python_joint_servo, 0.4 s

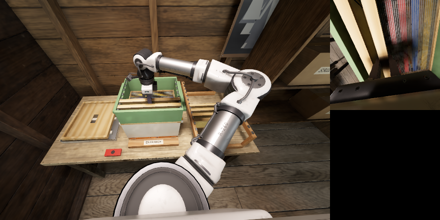R joints 51 107 -85 112 -72 89 -29, 686 54 312, 0 -1 -100, 100 0 0, 21. Torso joints 685. Base. Camera 248 -4 733, 65 -4 -76, -5 -100 0
arm.servo_j([0.888, 1.866, -1.475, 1.948, -1.264, 1.555, -0.500])
arm.gripper.move(0.021)
torso.move(0.685)
base.move(0.000, 0.000, 0.000)

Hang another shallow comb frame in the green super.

arm.servo_j([0.887, 1.866, -1.476, 1.948, -1.265, 1.554, -0.500])
arm.gripper.move(0.032)
